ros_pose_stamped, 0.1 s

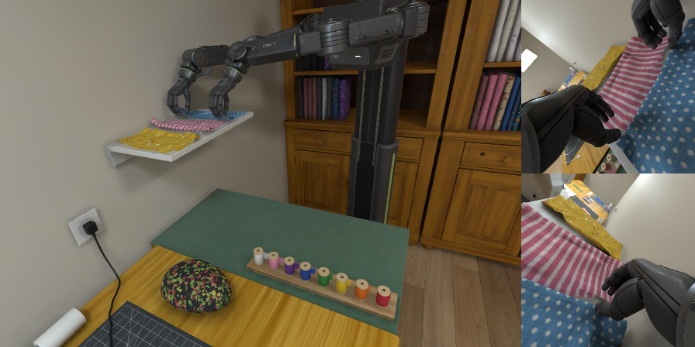R 753 -238 433, 5 1 -100, 97 25 5, 20, tips 13 23 105, 18 56 105, 3 56 105, -10 56 102, -24 58 92. L 676 -88 434, 5 1 -100, -99 -9 -5, 20, tips 13 -23 105, 17 -56 105, 3 -55 105, -10 -56 102, -23 -58 92. Base. Camera 1108 778 673, -49 -75 -45, -81 58 -9
right_pose: {position: {x: 0.7529, y: -0.2383, z: 0.4331}, orientation: {x: 0.614, y: 0.789, z: 0.019, w: 0.018}}
right_gripper: {position: 0.0203}
right_thumb: {thumb_x: 0.0126, thumb_y: 0.0230, thumb_z: 0.1045}
right_index: {index_x: 0.0176, index_y: 0.0557, index_z: 0.1052}
right_middle: {middle_x: 0.0032, middle_y: 0.0560, middle_z: 0.1052}
right_ring: {ring_x: -0.0105, ring_y: 0.0557, ring_z: 0.1023}
right_little: {little_x: -0.0236, little_y: 0.0580, little_z: 0.0918}
left_pose: {position: {x: 0.6757, y: -0.0876, z: 0.4339}, orientation: {x: -0.739, y: 0.674, z: -0.016, w: 0.020}}
left_gripper: {position: 0.0199}
left_thumb: {thumb_x: 0.0127, thumb_y: -0.0230, thumb_z: 0.1046}
left_index: {index_x: 0.0174, index_y: -0.0556, index_z: 0.1051}
left_middle: {middle_x: 0.0031, middle_y: -0.0553, middle_z: 0.1049}
left_ring: {ring_x: -0.0103, ring_y: -0.0560, ring_z: 0.1020}
left_little: {little_x: -0.0229, little_y: -0.0575, little_z: 0.0920}
base: {forward: 0.0000, left: 0.0000, turn_left: 0.000}

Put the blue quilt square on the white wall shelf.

right_pose: {position: {x: 0.7525, y: -0.2384, z: 0.4340}, orientation: {x: 0.614, y: 0.789, z: 0.019, w: 0.018}}
right_thumb: {thumb_x: 0.0129, thumb_y: 0.0224, thumb_z: 0.1042}
right_index: {index_x: 0.0178, index_y: 0.0555, index_z: 0.1054}
right_middle: {middle_x: 0.0035, middle_y: 0.0566, middle_z: 0.1055}
right_ring: {ring_x: -0.0104, ring_y: 0.0554, ring_z: 0.1023}
left_pose: {position: {x: 0.6754, y: -0.0869, z: 0.4354}, orientation: {x: -0.739, y: 0.674, z: -0.016, w: 0.020}}
left_gripper: {position: 0.0198}
left_thumb: {thumb_x: 0.0127, thumb_y: -0.0225, thumb_z: 0.1050}
left_index: {index_x: 0.0178, index_y: -0.0553, index_z: 0.1048}
left_middle: {middle_x: 0.0031, middle_y: -0.0553, middle_z: 0.1050}
left_ring: {ring_x: -0.0102, ring_y: -0.0559, ring_z: 0.1017}
left_little: {little_x: -0.0233, little_y: -0.0577, little_z: 0.0922}
base: {forward: -0.0001, left: 0.0000, turn_left: 0.000}
